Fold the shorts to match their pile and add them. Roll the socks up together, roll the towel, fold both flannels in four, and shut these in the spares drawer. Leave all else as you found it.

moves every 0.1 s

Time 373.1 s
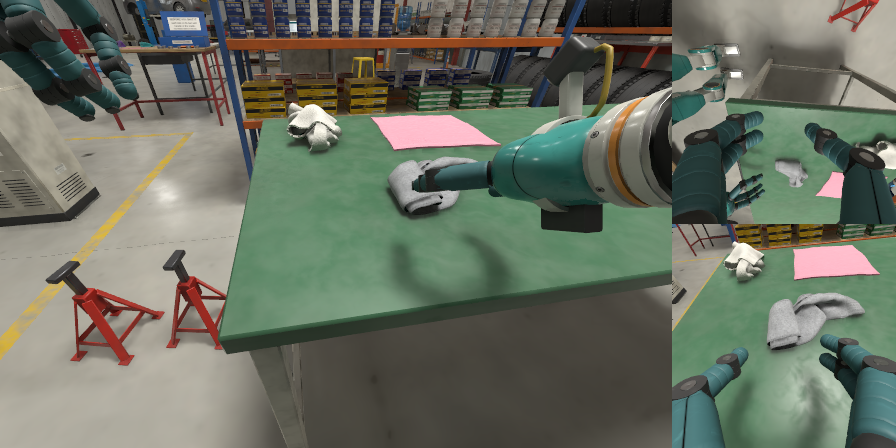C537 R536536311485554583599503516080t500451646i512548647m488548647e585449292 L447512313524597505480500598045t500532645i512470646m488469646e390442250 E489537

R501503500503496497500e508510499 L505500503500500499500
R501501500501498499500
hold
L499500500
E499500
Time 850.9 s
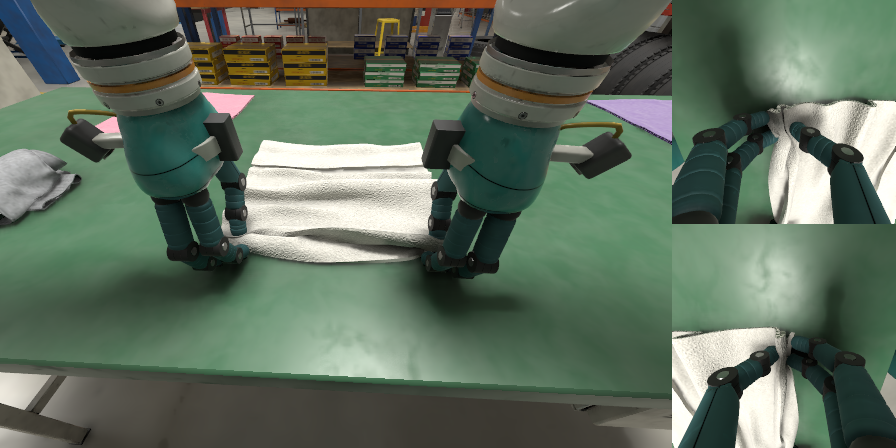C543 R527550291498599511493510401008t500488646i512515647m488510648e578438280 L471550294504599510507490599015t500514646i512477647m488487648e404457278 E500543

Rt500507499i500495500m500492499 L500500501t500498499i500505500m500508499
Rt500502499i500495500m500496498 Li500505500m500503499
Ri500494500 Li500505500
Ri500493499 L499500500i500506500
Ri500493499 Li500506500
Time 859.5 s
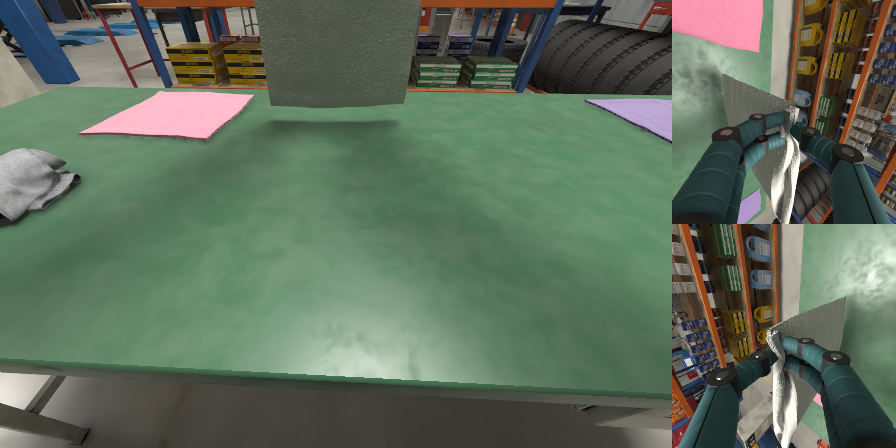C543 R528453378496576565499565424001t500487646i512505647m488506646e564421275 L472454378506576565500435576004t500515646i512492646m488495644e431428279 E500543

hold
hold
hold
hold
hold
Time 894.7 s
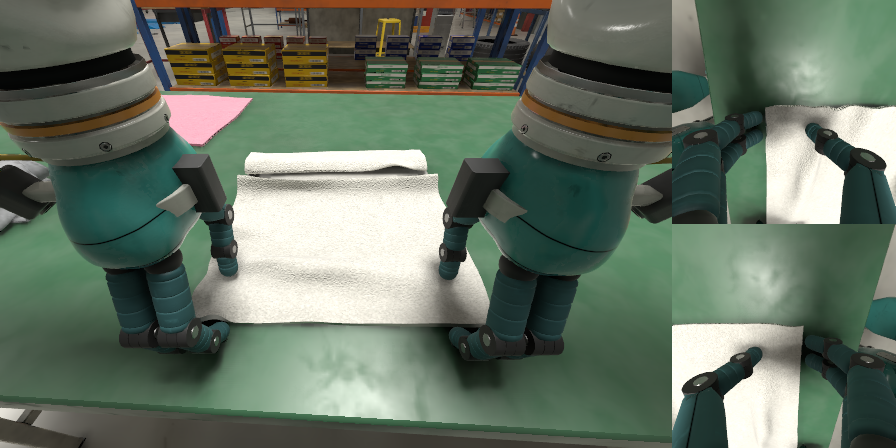C543 R527550276497600503499503400045t500468645i512530646m488530646e578437279 L472550277503600503501497600044t500531645i512469646m488470647e407453279 E500543

R500501504t500505500i500496500m500496500 L500501504i500505500m500505500
R500501503t500505500i500496500m500496500 L500501504t500495500i500505500m500505500
R500500503t500505500i500496500m500496500 L500501504t500496500i500505500m500505500
R500500504t500505500i500496500m500496500 L500501504501500500500t500496500m500505500
R500501504501500500500t500505500i500496500m500496500 L500501504t500496500i500504500m500505500
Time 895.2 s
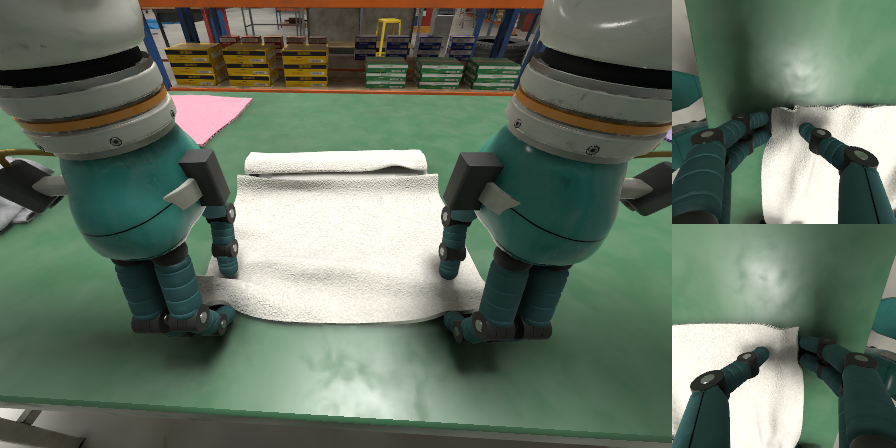C543 R527550278497600504499504400032t500476645i512525646m488525646e578437279 L472550279503600504501496600031t500525645i512475646m488477647e407453279 E500543

R500501503t500505500i500496500m500496500 L500501504501500500500t500496500i500504500m500505500
R500500503501500500500t500505500i500496500m500496500 L500501504t500496501m500505500
R500500504t500505500i500496500m500496500 L500500503501500500500t500496501i500504501m500505500
R500501504501500500500t500505500i500496500m500496500 L500500503502500499500t500496501i500504501m500505500
R500501503t500505500i500496500m500496500 L500501504t500495500i500504500m500505500
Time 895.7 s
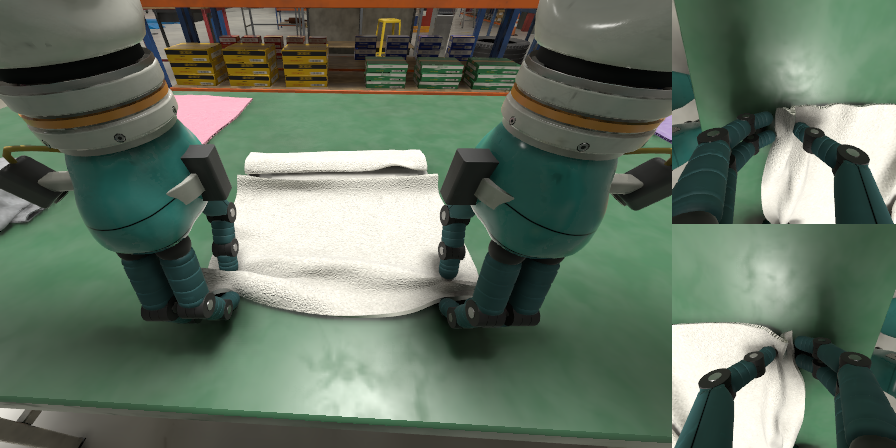C543 R527550280497600506499506400020t500483645i512519646m488520646e578437279 L472550281503600506501494600019t500518646i512480647m488484647e407453279 E500543

R500500502502500500500t500504500i500496500m500496500 L499501504502500500500t500495500i500505500m500505500
R500501503t500504500i500496500m500496500 L500501504t500495500i500505500m500506500
R500501503502500500500t500504500i500496500m500496500 L500501503502500500500t500495500i500505500m500506500
R500500502502500500500t500504500i500496500m500495500 L500501502502500500500t500495500i500505500m500506500e502498501
R500500501t500504500i500496500m500495500 L499501501t500495500i500505500m500506499
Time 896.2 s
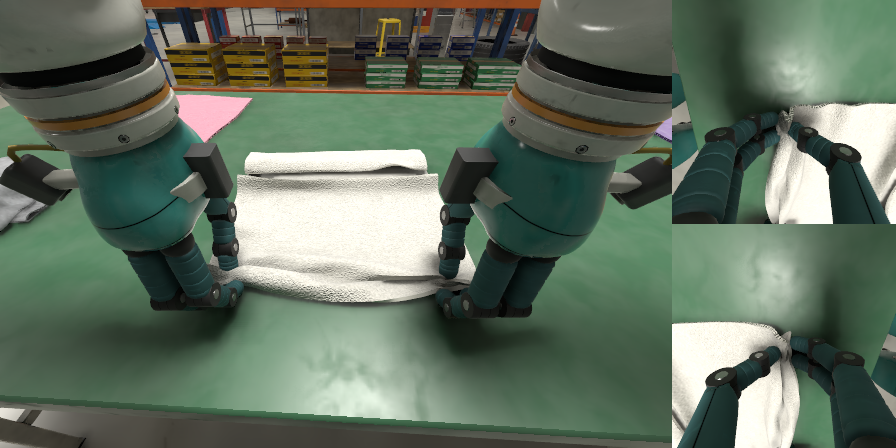C543 R527550281497599510499510400010t500488645i512514646m488515647e578437279 L472550282503599510501490600007t500512646i512487647m488489648e407453279 E500543

Rt500505500i500496500m500495500 L500500501501500500500t500494500i500505500m500507499
R500500501t500505500i500496500m500494500 Lt500499499i500505500m500508499
Rt500506500i500495500m500494500 Li500506500m500505499
Rt500501499i500494500m500493499 Li500507499m500503498
Rm500492499 Li500507499
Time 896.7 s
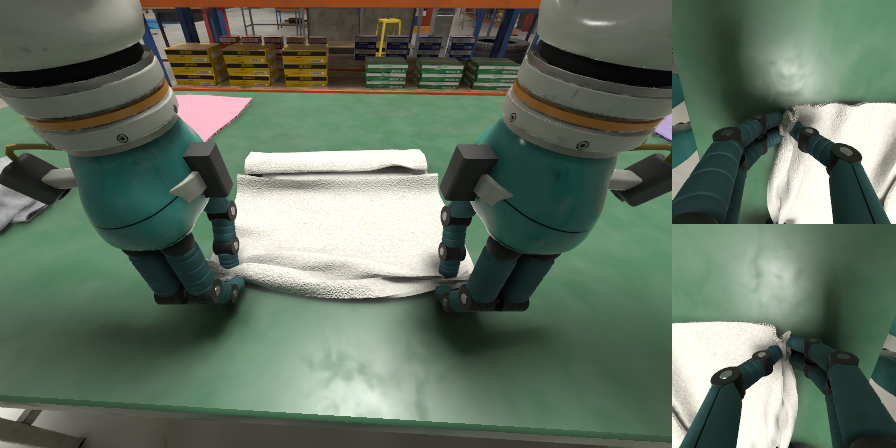C543 R527550281497599510499510400006t500489647i512512648m488512648e578437279 L472550283503599510501490599005t500514646i512491647m488491648e407453280 E500543

Ri500493499m500491498 Lt500498499i500507499
Ri500492499m500491499 Li500507499
Rt500503499m500491498 Li500507499
Rt500503499i500492499m500496498 Lt500493497i500505497m500506497
Rt500507498i500494498m500493497 Lt500484493i500511494m500512495
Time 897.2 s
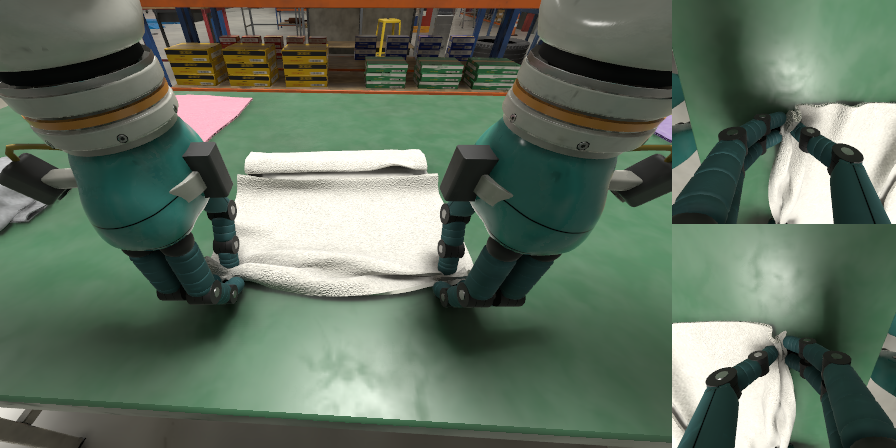C543 R527550281497599510499510400005t500485647i512507648m488508648e578437279 L472550283503599510501490599004t500514646i512494647m488491647e407453280 E500543

R501496503t500516493i500488494m500487494 L499495502499500500500t500476488i500517490m500518491
R501489507499500501500t500524488i500483490m500481491e503488495 L499489505498500499500t500475487i500519490m500519491
R501484509498500501500t500527485i500480489m500479489e504484493 L499484508498500499500
R501483510498500501500i500481490e506486493 L499483508498500499500
R501483511498500501500t500526486e507488493 L499483509498500499500
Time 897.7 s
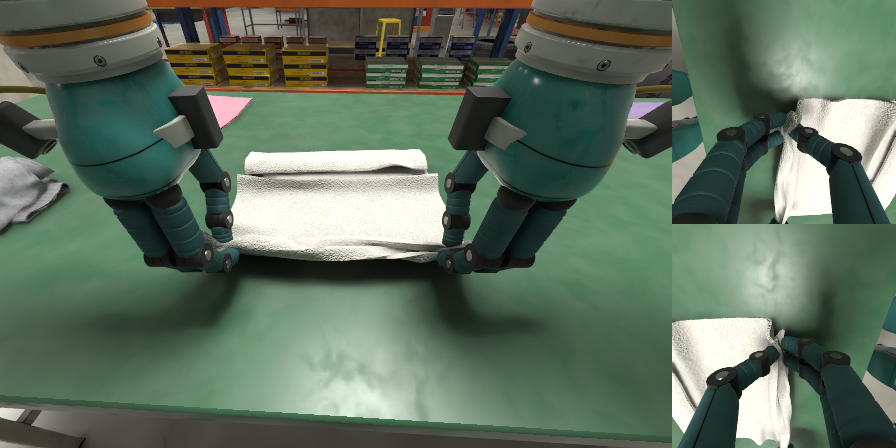C543 R527543285496600507499507400002t500487646i512505647m488506647e580431277 L472543286505600507500493600001t500512645i512495647m488493646e405448278 E500543

R501482513498500501500 L499482511498500500500
R500481514 L499481513499500500500
R501482514 L499482513
R500481516501500500500 L499481515501500500500
R500481517 L499481517
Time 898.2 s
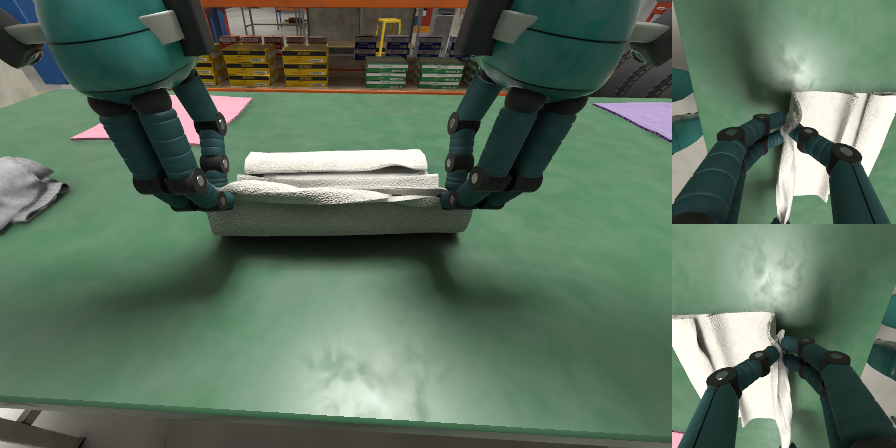C543 R527532293495600507499507400002t500487646i512505647m488506647e584426273 L472532293505600506500494600001t500512645i512495647m488493646e403442275 E500543

R500481518501500500500 L500481518501500500500
R501481519 L500481519501500500500
R501481520502500500500 L499481520501500500500
R500481520 L499481521502500500500e503490498
R500481520501500499500 L500482520
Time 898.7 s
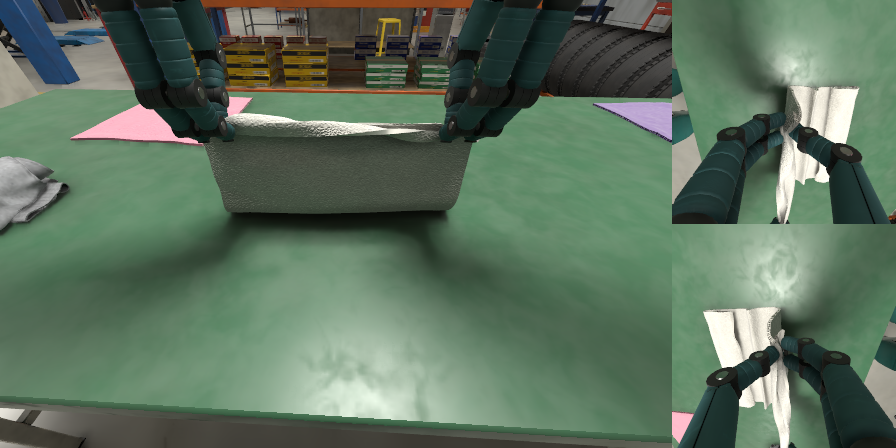C543 R528521304495599509499509400002t500487646i512505647m488506647e586423271 L472521304505599509500491600001t500512645i512495647m488493646e403438274 E500543

R500481520501500499500 L500482520501500501500
R500482519501500500500 L500482519501500500500
R500482519 L500481519501500500500
R500482518 L499481519
R500483517 L500483518
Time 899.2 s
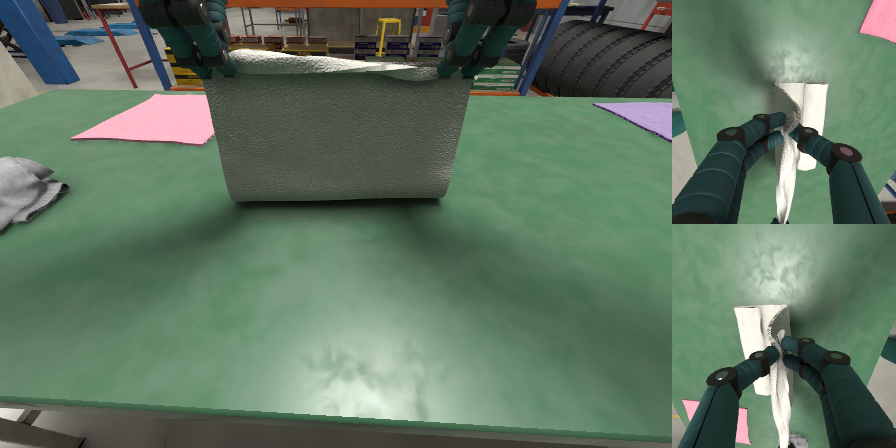C543 R528511314495599509500509400002t500487646i512505647m488506647e586422270 L472511315505599510501490600001t500512645i512495647m488493646e405435274 E500543

R500483517 L500484517
R500484517e494496500 L500484516
R500485516 L499485515
R500486515 L499486515
R500487514 L500487514
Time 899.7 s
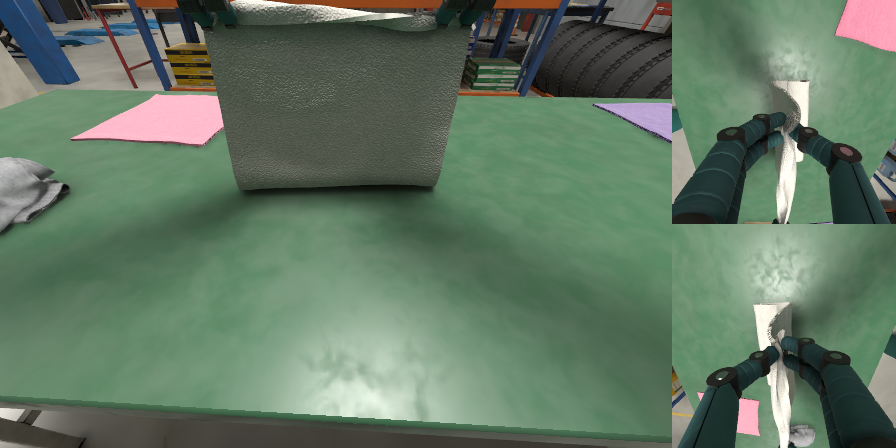C543 R528502323495599509500509400002t500487646i512505647m488506647e583421271 L472503323505599510501490600001t500512645i512495647m488493646e409433275 E500543

R500488512 L500487513
R500492508 L500492508
hold
hold
hold
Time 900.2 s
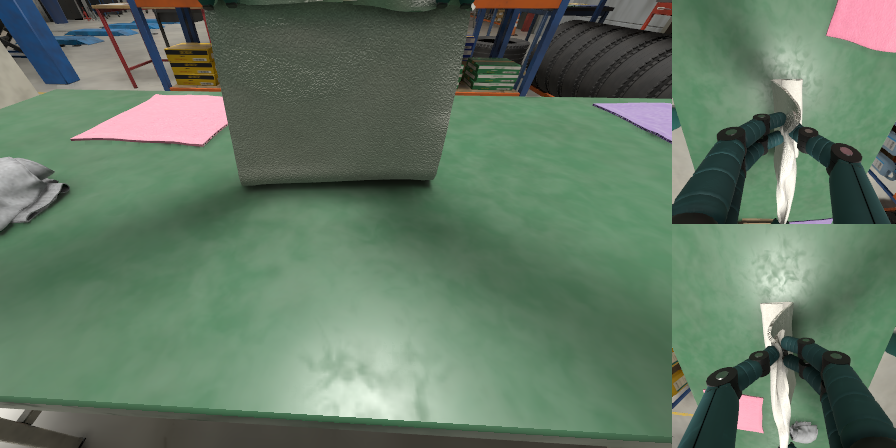C543 R528500326495599509500509400002t500487646i512505647m488506647e582421271 L472500326505599510501490600001t500512645i512495647m488494646e410433275 E500543

hold
hold
hold
hold
hold
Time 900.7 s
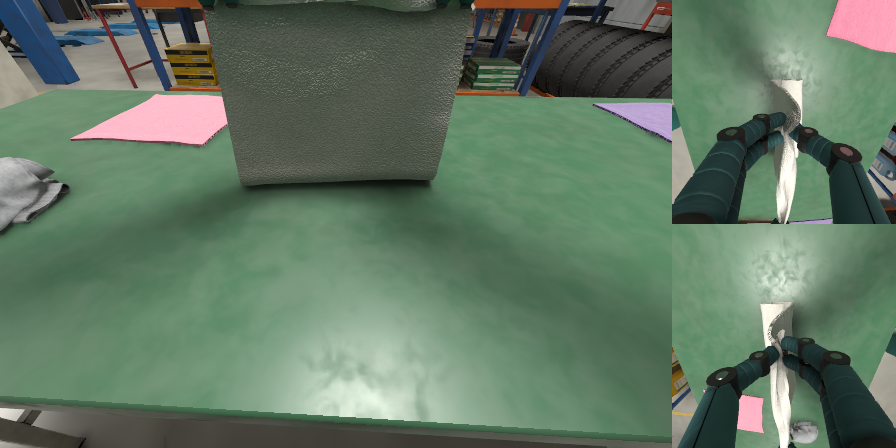C543 R528500326495599510500510400002t500487646i512505647m488506647e582421271 L472500326505599510501490599001t500512645i512495647m488494646e410433275 E500543

hold
hold
hold
hold
hold
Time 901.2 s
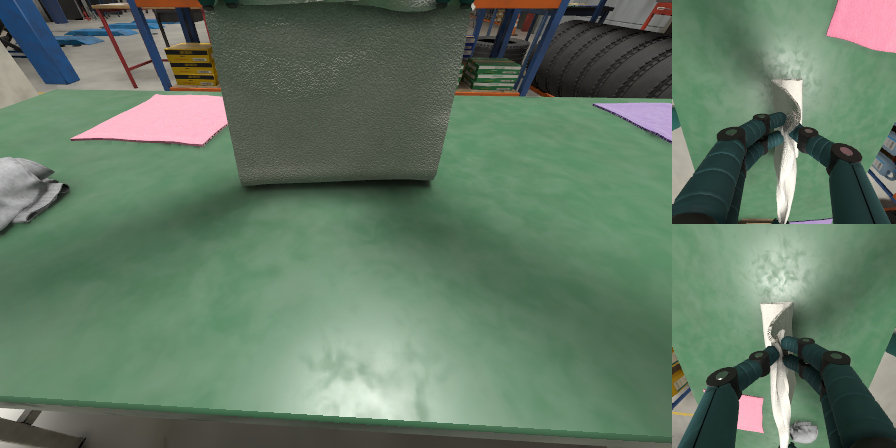C543 R528500326495599510500510400002t500487646i512505647m488506647e582421271 L472500326505599510501490599001t500512645i512495647m488494646e410433275 E500543

R500493503501500500500 L500491502
R500487506 L500484503501500500500
R500486509501501500500 L499482504
R500489510501500500500 L499486506501500500500
R500494511502500500500 L500492508502500500500
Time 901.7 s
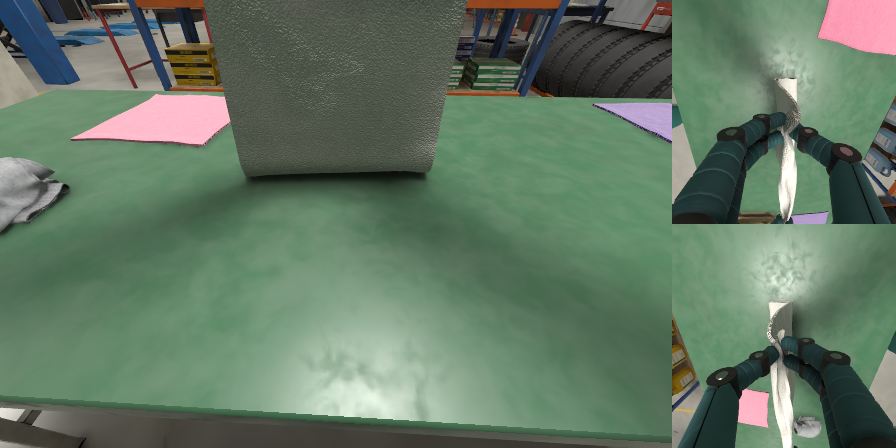C543 R528494330495599512500512401002t500487646i512505647m488506647e581421271 L472493328505599512501488599001t500512645i512495647m488494646e411430275 E500543

R501499513503500500500 L500498510503500500500
R501505515504500500500 L500504513503500500500
R500508516504500500500 L500509516504500500500
R500511517504500500500 L500511518504500500500
R500512518504500500500 L500512518504500500500
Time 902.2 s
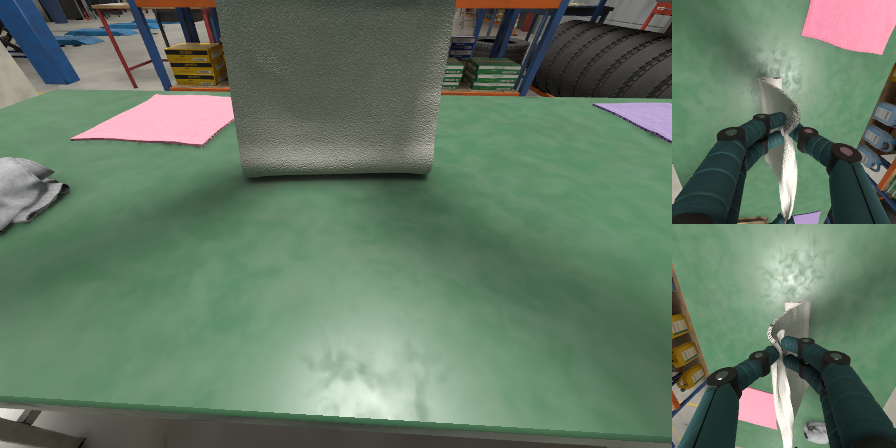C543 R528498339495598518499518402002t500487646i512505647m488506647e579424273 L472496337505598518501482598001t500512645i512495647m488494646e413433276 E500543

R500513517505500500500 L500513518505500500500
R500513516505500500500 L499513517505500500500
R500513516504500500500 L500514516504500500500
R500515516504500500500 L500515515504500500500
R500516516505500500500 L500516516505500500500e505505504
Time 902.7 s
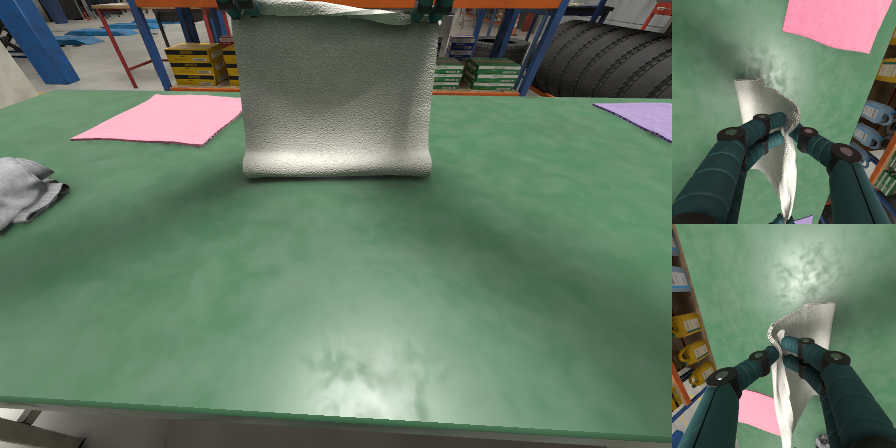C543 R528505348495596526500526403002t500487646i512505647m488506647e576429277 L472504346506596526501474597001t500512645i512495647m488494646e416438279 E500543

R500515516505500500500 L500515516505500500500e505506504
R500516515504500500500 L500515515505500500500
R500516516505500500500 L500515516505500500500
R500517516505500500500 L499517516504500500500
R500516516505500500500 L500516516505500500500
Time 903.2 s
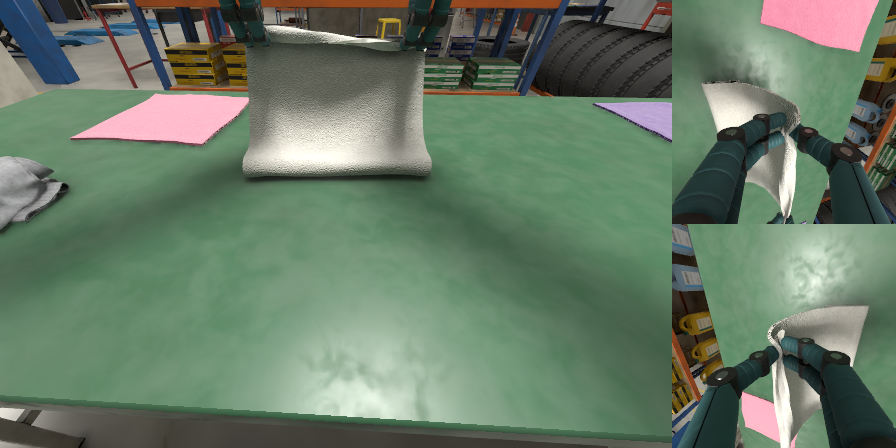C543 R528514357495594534500534406001t500487646i512505647m488506647e573436280 L472513355505594534501466594000t500512645i512495647m488494646e419443282 E500543

R500515517505500500500 L500516516505500500500
R499516516505500500500 L500515516505500500500
R500516516505500500500 L499515516505500500500m500516492
R500515515505500500500 L500515516505500500500
R500515514505500500500e492510504 L500515515505500500500
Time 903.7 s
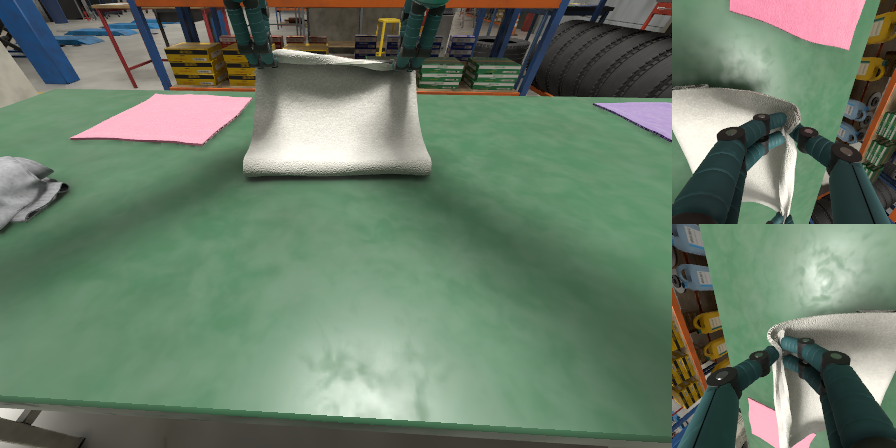C543 R528523366495591542500542409001t500487646i512505647m488505647e569443283 L472521365505591542501458591000t500512645i512495646m488495645e423449284 E500543

R500516514505500501500e491511503 L500516514505500500500
R500515513504500501500e493513503 L500516513504500500500
R500514512504500500500e493514503 L500515512504500500500
R500517510503501500500 L500518511503500500500
R499515510503500500500 L500515511503500500500
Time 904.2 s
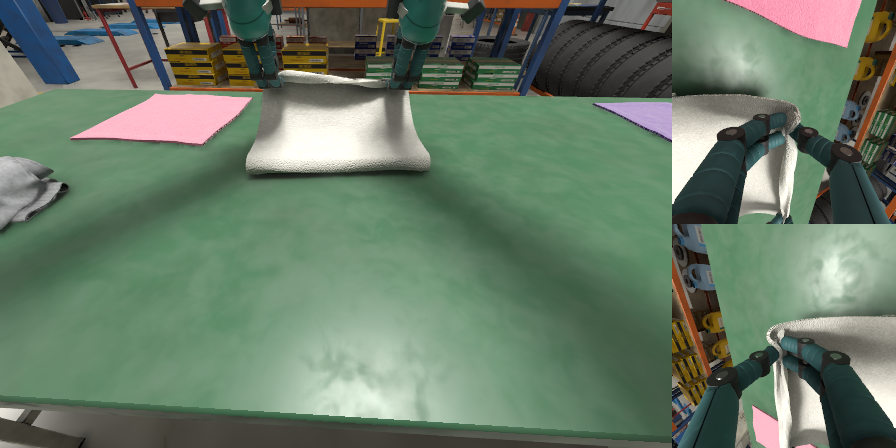C543 R528531373495588548499548412001t500487646i512505647m488505647e565451285 L472530372505588548501452588000t500512645i512495646m488495645e427457286 E500543

R500514510503500500500 L500515510503500500500
R500514508503500500500 L500516509503500500500
R500513508 L500514508
R499513507502500500500 L500514507502500500500
R500513506503500500500 L500514507503500500500
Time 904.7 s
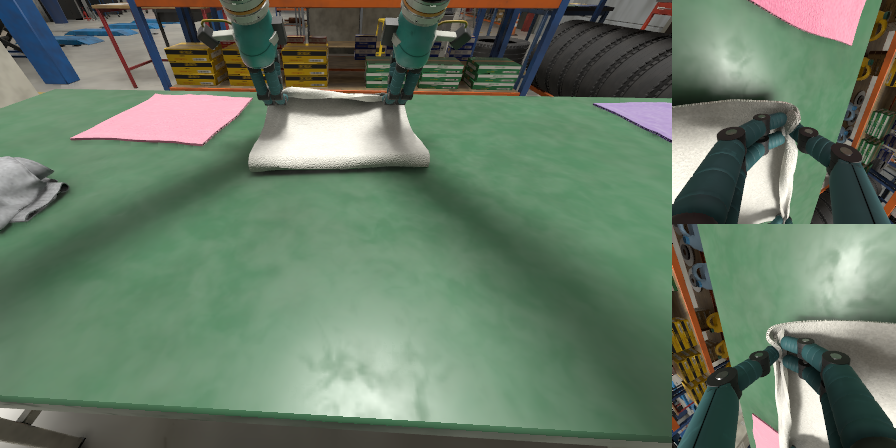C543 R528539378495585552499552414001t500487646i512505647m488505647e561459286 L472538377505585552500448586000t500512645i512495646m488495645e431464286 E500543

R500511505 L500512506
R500506503 L500507503
R500502501501500500500
L500500500501500500500
L500500500
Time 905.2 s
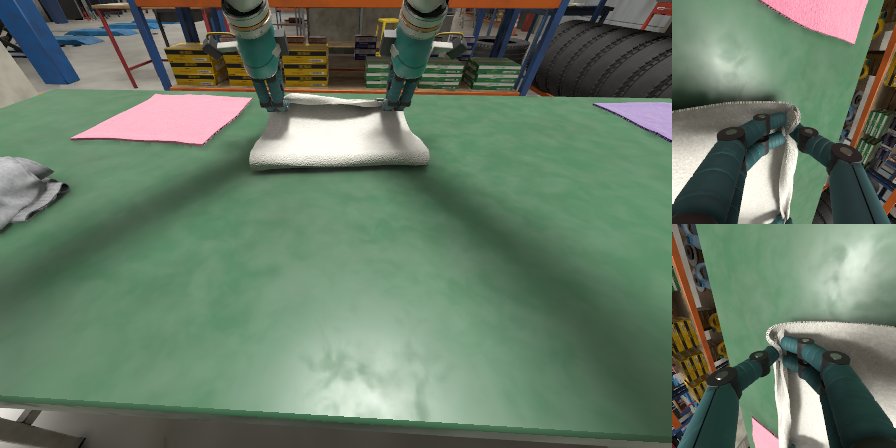C543 R528541379495584553500553415001t500487646i512505647m488505647e560462286 L472541378505585553501447585000t500512645i512495646m488495645e433467286 E500543

hold
hold
R500500503501500500500t500523488i500485492m500484492 L500500502501500500500t500479489i500515492m500513494
R500500505502500500500t500504496i500504499m500503499 L500500504502500500500t500497497i500496499m500495500
R500501505t500477500i500528501m500524501 L499501505t500524501i500475502m500473503
R500502504t500467500i500542500m500540500 L499502505t500534501i500460501m500458502
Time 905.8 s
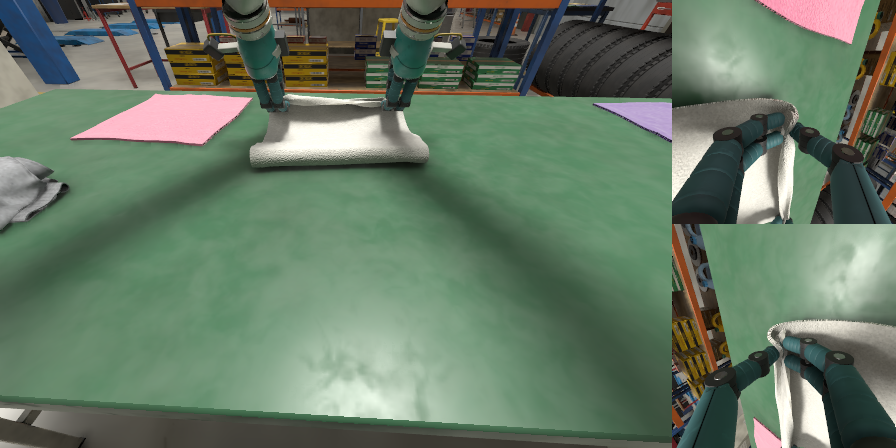C543 R528541381495584555500555416008t500485645i512510647m488510647e559464286 L472541379505584555501445584009t500515645i512490646m488489646e434468286 E500543

R500502504t500466501i500540500m500537501 L500501504t500536500i500462500m500460500
R500501504t500478499i500525498m500526499 L501501503i500474499m500475499
R500499503i500511499 L500500503t500510499
R499498502 L500499503i500495499m500497499
R500496502i500501500 L500495502
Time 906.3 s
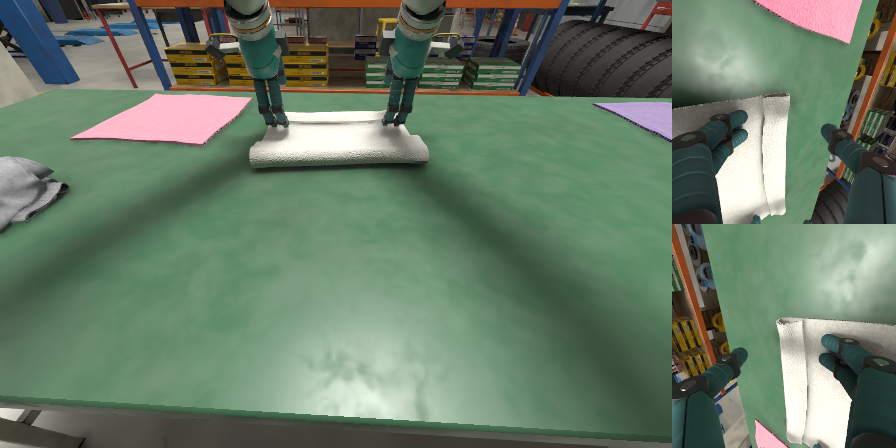C543 R528541382495584555500555416081t500450646i512549647m488548647e557466286 L472541381505584555500445584082t500551646i512452647m488451647e436470286 E500543

R500493501 L500493500
R500487499 L499487499t500499500
R500483494499500500500 L500484495499500500500
R501483485495501500500 L501483487496500500500
R501484477491501499500 L500486480491500501500
